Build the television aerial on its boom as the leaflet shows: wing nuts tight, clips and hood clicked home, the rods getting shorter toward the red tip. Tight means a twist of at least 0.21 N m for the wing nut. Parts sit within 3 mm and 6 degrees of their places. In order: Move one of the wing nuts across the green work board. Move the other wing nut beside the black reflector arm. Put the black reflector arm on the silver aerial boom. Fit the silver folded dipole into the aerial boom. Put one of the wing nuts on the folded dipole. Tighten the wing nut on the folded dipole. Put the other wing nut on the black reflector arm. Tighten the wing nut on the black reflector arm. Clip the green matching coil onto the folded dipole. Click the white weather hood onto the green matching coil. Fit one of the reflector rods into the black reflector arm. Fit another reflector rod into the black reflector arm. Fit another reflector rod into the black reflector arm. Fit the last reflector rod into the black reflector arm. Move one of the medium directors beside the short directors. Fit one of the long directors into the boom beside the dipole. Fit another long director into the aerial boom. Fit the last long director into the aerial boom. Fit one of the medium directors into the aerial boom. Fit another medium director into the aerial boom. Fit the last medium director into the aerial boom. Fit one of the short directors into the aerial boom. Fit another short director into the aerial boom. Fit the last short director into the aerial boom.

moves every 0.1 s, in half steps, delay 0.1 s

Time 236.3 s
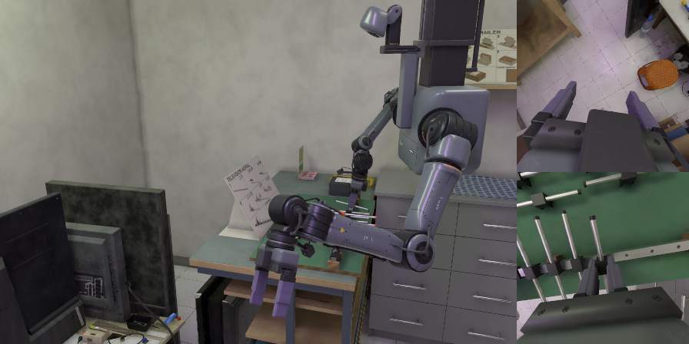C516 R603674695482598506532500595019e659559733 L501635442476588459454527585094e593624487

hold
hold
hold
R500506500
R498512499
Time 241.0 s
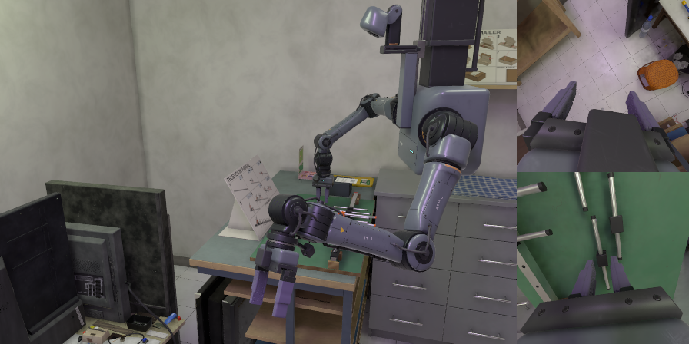C516 R574681723500600500405500532029e631566734 L501635442476588459454526585094e593624487

R500522500500500500471
hold
R500502500
hold
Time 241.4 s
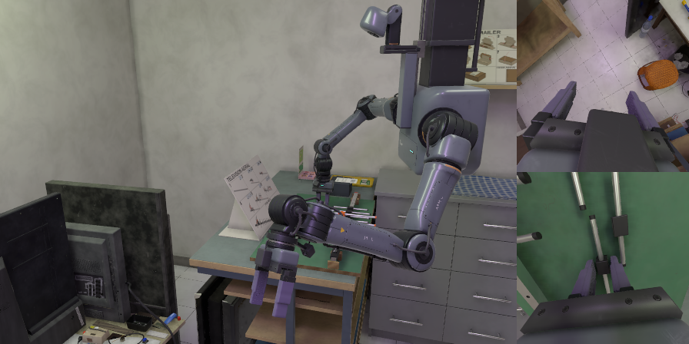C516 R574686723500600500405500532029e629567734 L501635442476588459454527585094e593624487

hold
hold
hold
hold
R503478497500504500500
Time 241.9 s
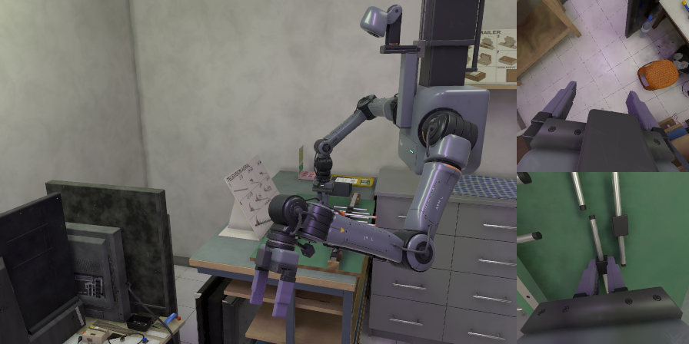C516 R574686723500600500405500532019e629567734 L501635442476588459454527585094e593624487

R511456494499516502500
R534460483495546502500
R554474472491574505500
R566484463491590507500
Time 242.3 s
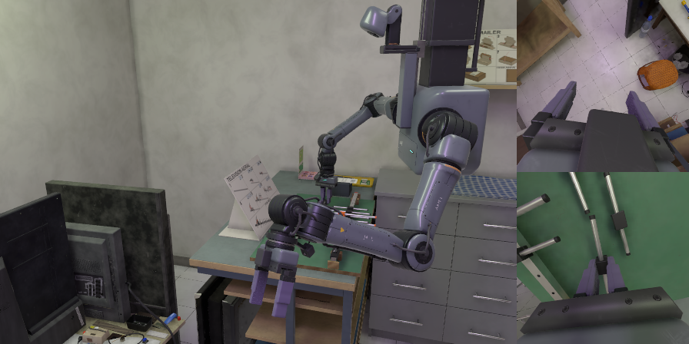C516 R580678720498600498416500555019e636565735 L501635442476588459454526585094e593624487

R568486462493596508500e591482493
R568486464494596510500e597486489
R566486463495596513500e595484481
R567486466497592512500e586482478
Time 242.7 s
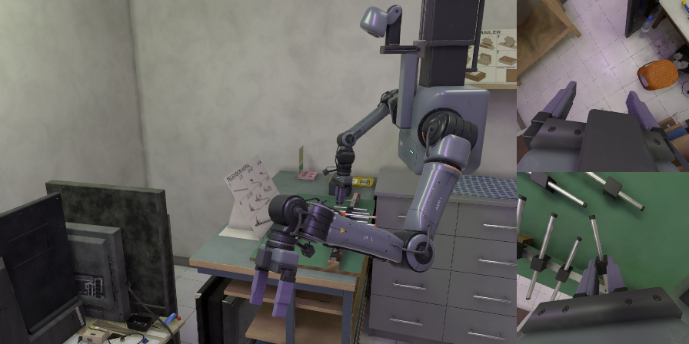C516 R596675711487599498483499599019e661560732 L501635442476588459454526585094e593624487

R558488471498584510500e572486481
R542498480500560506500e544494487
R523506490500534504500
R510508495499516502500
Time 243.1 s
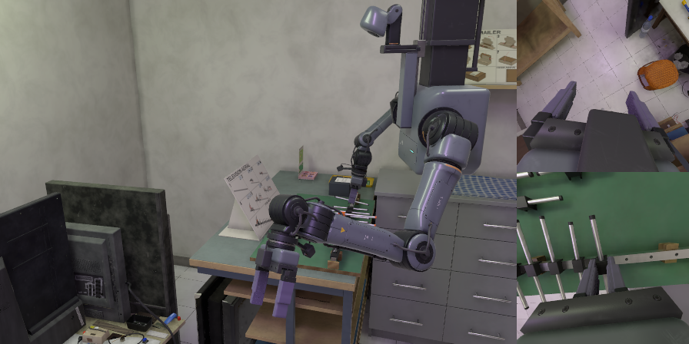C516 R606673706482598505528500596019e671558729 L501635442476588459454526585094e593624487

hold
hold
hold
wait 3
R500508500
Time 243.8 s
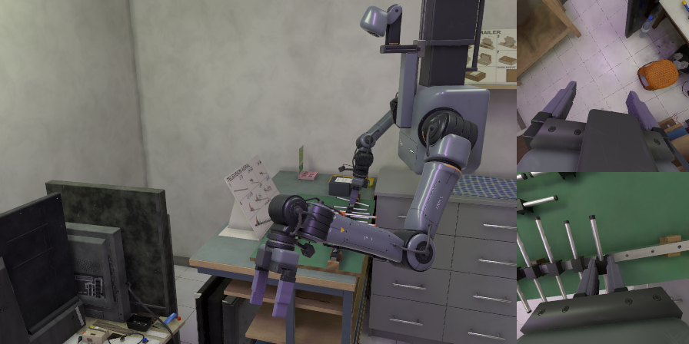C516 R606674706482598506532500595019e672558729 L501635442476588459454527585094e593624487

R500512500
R496508500502500501500
R493504502501500498500
R495502502497500492500
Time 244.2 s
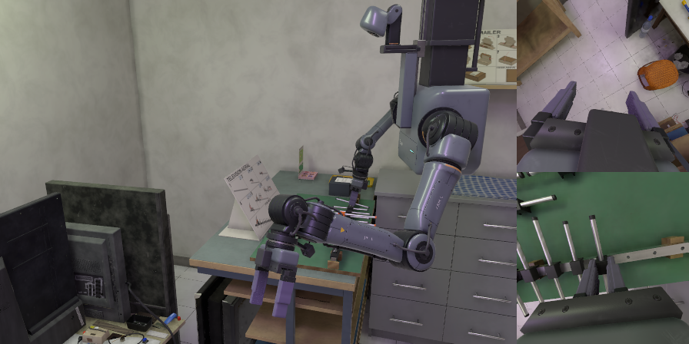C516 R606676706482598506532500595019e670558729 L501635442476588459454527585094e593624487

R495502502495500485500
R495504502494500483500
R495504502494500483500
R497508501497500486500
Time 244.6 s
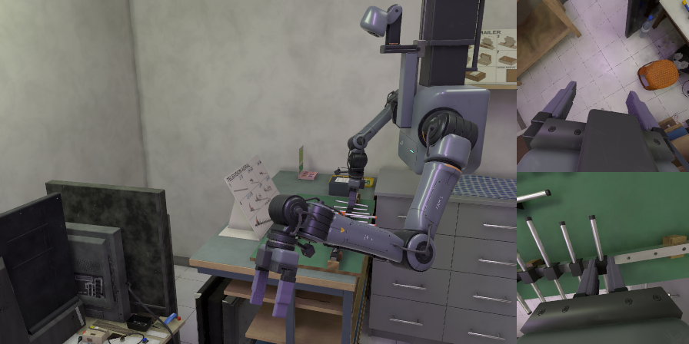C516 R606677706495600501532500595019e660560732 L501635442476588459454527585094e593624487

R500512500497500490500
R500512500
R500514500
R500508500
